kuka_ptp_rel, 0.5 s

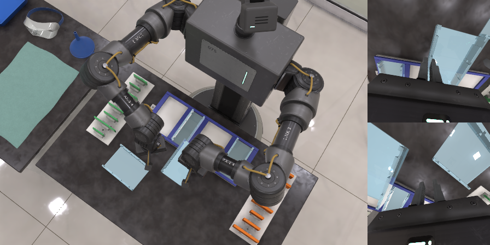R joints 107 8 -119 103 -61 11 -43, 489 -84 76, -1 0 -100, 72 -69 0, 20. L joints 102 13 -108 111 -70 7 6, 454 84 87, -2 -3 -100, -2 -100 3, 6. Torso joints 740. Base. Camera 712 204 1454, -27 -18 -95, -57 82 1

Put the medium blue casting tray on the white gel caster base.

R: PTP_REL {A1 0.59, A2 -0.42, A3 -7.29, A4 -15.66, A5 3.79, A6 8.11, A7 -32.93}
L: PTP_REL {A1 -0.72, A2 -13.77, A3 4.24, A4 3.88, A5 0.37, A6 -2.04, A7 18.61}
L: GRIP(0.3)
